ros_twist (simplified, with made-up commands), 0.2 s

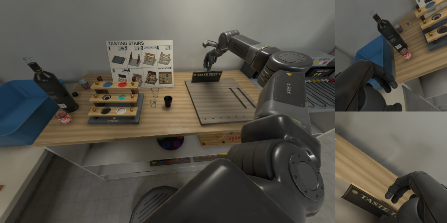R 520 -682 139, 0 2 -100, 86 -51 -1, 30, tips 15 24 125, 24 69 125, 6 69 125, -10 40 66, -22 39 59. L 399 296 237, 9 -2 -100, -96 26 -9, 26, tips 15 -26 125, 24 -67 126, 6 -67 125, -10 -40 66, -22 -39 59. Base. Head -34 46. Camera 79 -47 495, 54 -39 -74, -57 -82 2

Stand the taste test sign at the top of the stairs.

right_twist: {linear: {x: 0.006, y: -0.113, z: -0.062}, angular: {x: -0.02, y: 0.00, z: 0.21}}
right_gripper: {position: 0.030}
right_thumb: {thumb_x: 0.000, thumb_y: 0.000, thumb_z: 0.000}
right_index: {index_x: 0.000, index_y: 0.000, index_z: 0.000}
right_middle: {middle_x: 0.000, middle_y: 0.000, middle_z: 0.000}
right_ring: {ring_x: 0.000, ring_y: 0.000, ring_z: 0.000}
right_little: {little_x: 0.000, little_y: 0.000, little_z: 0.000}
left_twist: {linear: {x: 0.000, y: -0.002, z: 0.000}, angular: {x: 0.00, y: 0.00, z: 0.00}}
left_gripper: {position: 0.026}
left_thumb: {thumb_x: 0.000, thumb_y: 0.000, thumb_z: 0.000}
left_index: {index_x: 0.000, index_y: 0.000, index_z: 0.000}
left_middle: {middle_x: 0.000, middle_y: 0.000, middle_z: 0.000}
left_ring: {ring_x: 0.000, ring_y: 0.000, ring_z: 0.000}
left_little: {little_x: 0.000, little_y: 0.000, little_z: 0.000}
cmd_vel: {linear: {x: 0.000, y: 0.000}, angular: {z: 0.00}}
head: {pan: 0.00, tilt: 0.00}
